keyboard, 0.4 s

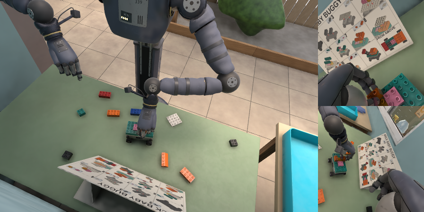R -278 549 537, 0 100 -1, 62 -1 -78, 28, tips 15 17 124, 15 76 126, 7 44 74, -10 40 66, -21 39 60. L -13 786 423, 1 100 -2, 19 2 98, 9, tips 16 -34 124, 24 -59 125, 6 -57 125, -10 -43 56, -22 -42 51. Base. Camera 883, 6 81 59, 100 -8 0

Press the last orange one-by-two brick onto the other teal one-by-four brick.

L> r9 thumb -5 40 20 index 4 -22 9 middle 0 -21 11
